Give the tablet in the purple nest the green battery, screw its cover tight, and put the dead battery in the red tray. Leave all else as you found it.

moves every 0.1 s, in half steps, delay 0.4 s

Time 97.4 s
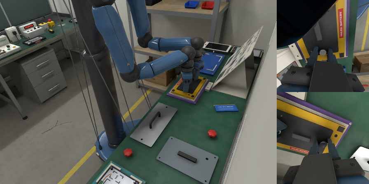C538 R554677475500600500507500400031e481621445 L573677502500600500435500576031e501622538

R500500500500382500500 L500500500500382500500
R500500500500382500500 L500500500500380500500
R500500500498382499500 L500498500500380500500
R500500500498390499479 L500498500500390500479
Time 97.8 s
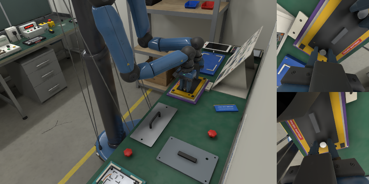C538 R554677475500600500582500443031e481621445 L573677502500600500400500496031e501622538

R500498500500430500500 L500500500500432500500
L498500499
hold
L500500500500500500500
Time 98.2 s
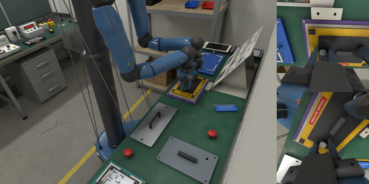C538 R555677475500600500596500528031e481621445 L573677502500600500440500420031e501622538

hold
hold
hold
R502500501501508498500 L500498500498508499500
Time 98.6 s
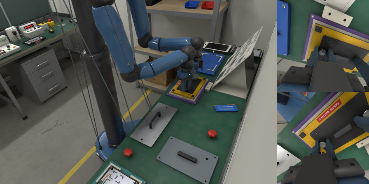C538 R554677475500600500588500547020e481621445 L573677502500600500457500410031e501622538

R502500501501548498500 L500498500500550500500
R500500500500594500500 L500498500500594500500
R500500500500614500500 L500498500500614500500
R500500500500618500500 L500498500500618500500
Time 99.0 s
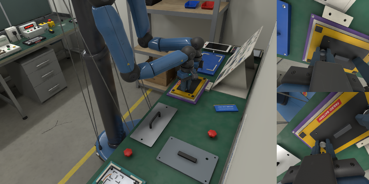C538 R554677475500600500589500546020e481621445 L573677502500600500457500410020e501622538

R500500500500618500500 L500498500500618500500
R500500500500618500500 L500498500500618500500
R500500500500618500500 L500498500500618500500
R500500500500618500500 L500498500500618500500
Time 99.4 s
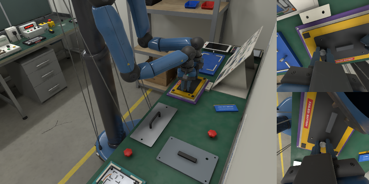C538 R554677475500600500598500479020e481621445 L573677502500600500409500459020e501622538

R500500500498618499500 L500498500500618500500
R500500500500618500500 L500498500500618500500
R500500500500618500500 L500498500500618500500
R500500500500610500511 L500498500500610500511
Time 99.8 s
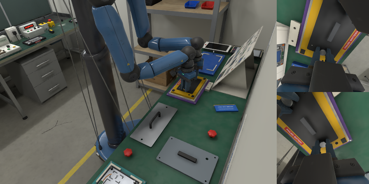C538 R554677475500600500545500411020e481621445 L573677502500600500411500545020e501622538

R500500500500568500500 L500498500500568500500
R500500500500524500500 L500498500500524500500
hold
hold
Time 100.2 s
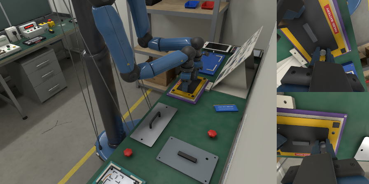C538 R554677475500600500459500409020e481621445 L573677502500600500479500598020e501622538

hold
R499500502500492500500 L498500499500492500500
R499500502500450500500 L498500499500450500500
R500498500500406500500 L500500500500406500500
R500498500500386500500 L500500500500386500500
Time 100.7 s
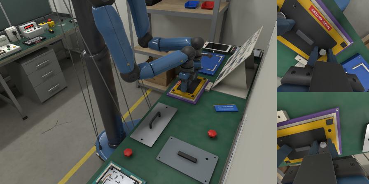C538 R555677475500600500441500419031e481621445 L573677502500600500499500600031e501622538

R500500500500382500500 L500500500500382500500
R500500500500382500500 L499500502500382500500
R500500500500382500500 L499500502500382500500
R500498500500382500500 L500500500500382500500
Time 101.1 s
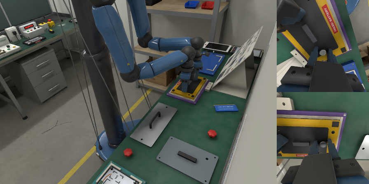C538 R554677475500600500474500403031e481621445 L573677502500600500463500593031e501622538

R500498500500382500500 L500498500500382500500
R500500500500382500500 L500498500500382500500
R500500500500382500500 L500500500500382500500
R500500500500382500500 L500500500500382500500
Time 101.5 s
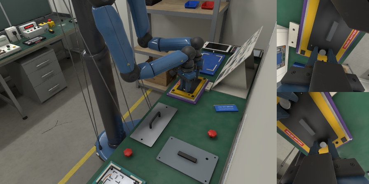C538 R555677475500600500559500420031e481621445 L573677502500600500404500529031e501622538

R500500500500390500476 L500500500500390500476
R500500500501432498500 L500500500500432500500
R500498500501476498500 L500500500500476500500
hold
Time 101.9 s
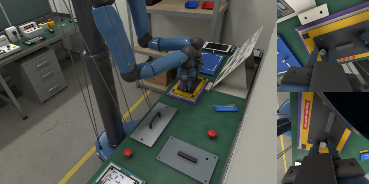C538 R555677475500600500600500496031e481621445 L573677502500600500417501444031e501622538

hold
hold
R500498500500508500500 L500498500500508500500
R500498500500548500500 L500498500499548502500
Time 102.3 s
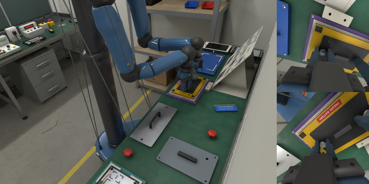C538 R554677475500600500588500548020e481621445 L573677502500600501457501409022e501622538

R500498500500590500500 L500498500499590502500
R500498500500608500500 L498498499500608500500
R500498500500612500500 L498498499500612500500
R500498500500614500500 L500498500500614500500
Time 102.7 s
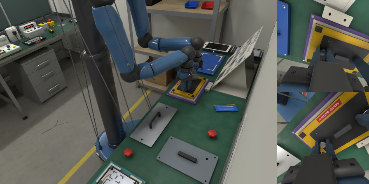C538 R554677475500600500589500545020e481621445 L573677502500600501456501410020e501622538

R500498500500614500500 L500498500500614500500
R500498500500612500500 L500498500500612500500
R500498500500612500500 L498498499500612500500
R500498500500612500500 L498498499500612500500
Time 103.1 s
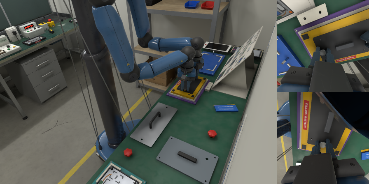C538 R554677475500600500596500472020e480621444 L573677502500600500406500465020e501622538

R500498500500614500500 L498498499500614500500
R500498500500614500500 L500500500500614500500
R500500500500608500500 L500500500500608500500
R499500502500568500500 L500500500500568500500
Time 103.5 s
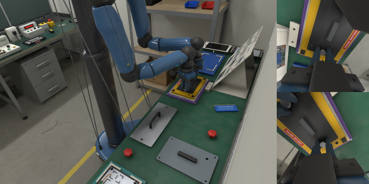C538 R555677475500600500542500409020e480621445 L573677502500600500412500548020e501622538

hold
L500500500500504500500
hold
R500500500500504500500 L500500500500504500500
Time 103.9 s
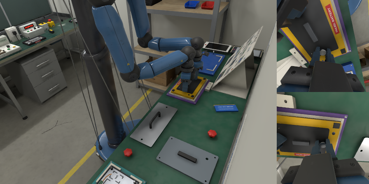C538 R555677475500600500461500408020e481621445 L573677502500600500476500597021e501622538

R500500500500514500500 L500500500500514500500
R500500500500524500500 L500500500500524500500
R499500502502518501500 L500500500500520500500
hold
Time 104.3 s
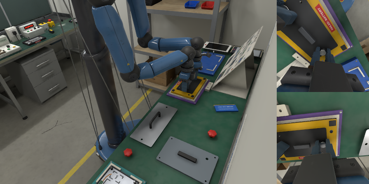C538 R554677475500600500452500413020e481621445 L573677502500600500486500599020e501622538

R501500503500502500500
hold
hold
R501500503500500500514 L500500500500500500514
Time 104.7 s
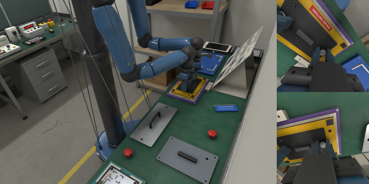C538 R554677475500600500442500419020e481621445 L573677502500600500498500600020e501622538

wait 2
R500500500
R498496499500496500506 L500496500500498500506
R499476497500478500500 L500480500500484500500
R501454494500460500530 L502462501500468500500
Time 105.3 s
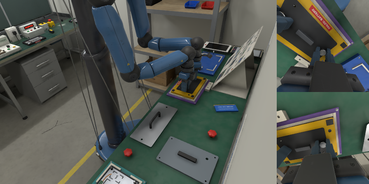C538 R555677475500600500441500419028e481621445 L573677502500600500498500600023e501622538

R502448471500452500500 L515452506500460500500
R503452445500450500500 L532450513500458500530
R507458420500450500500 L554452522500458500500
R510466407500450500500 L575458529500458500500
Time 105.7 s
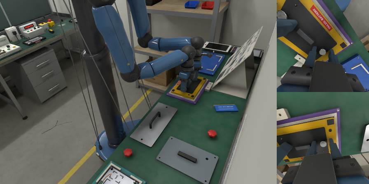C538 R555675475500600500447500415040e481621445 L573675502500600500493500600040e501622538

R506476421499450502500 L581462531502460501500
R505484446499452502500 L575466529502460501500
R504492472498470499500 L557474524500460500500
R499498493 L537482516500462500500
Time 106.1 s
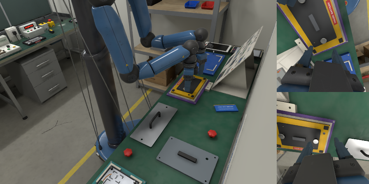C538 R556664464500600500482500402070e480622442 L580665505501600500463500593069e507621536

L517490507500476500500
hold
L500498500
hold
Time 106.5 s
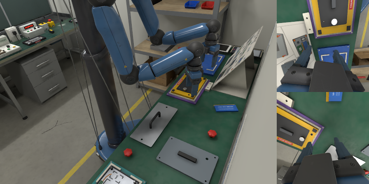C538 R557660451500600501514501401070e480622440 L596658511500600500436500577070e521617534

L500500500
hold
hold
hold
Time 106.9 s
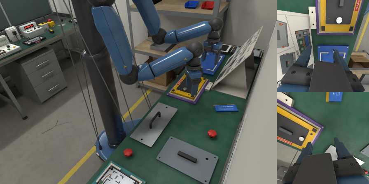C538 R557660451500600500514500401070e480622440 L598656512500600500428500570070e523617534

hold
hold
hold
hold
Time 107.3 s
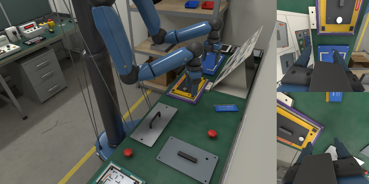C538 R557660451500600500514500401070e480622440 L598656512500600500428500570070e523617534

hold
hold
hold
hold
